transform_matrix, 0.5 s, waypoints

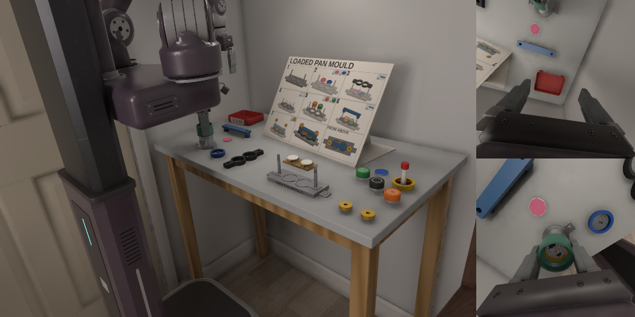R 298 134 65, 0 0 -100, -51 -86 0, 58. L 487 226 235, 1 0 -100, -8 100 0, 94. Base. Camera -385 -835 449, 59 70 -40, 73 -68 -10
right matrix: 0.857 -0.515 -0.002 0.298 -0.515 -0.857 0.005 0.134 -0.004 -0.003 -1.000 0.065; gripper: 0.058
left matrix: -0.997 -0.080 0.007 0.487 -0.080 0.997 0.003 0.226 -0.008 0.002 -1.000 0.235; gripper: 0.094
base: 0.000 0.000 0.000

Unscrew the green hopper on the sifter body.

right matrix: 0.878 0.478 -0.005 0.297 0.478 -0.878 -0.001 0.135 -0.005 -0.001 -1.000 0.065; gripper: 0.047
left matrix: -0.997 -0.080 0.008 0.487 -0.080 0.997 0.002 0.227 -0.008 0.001 -1.000 0.235
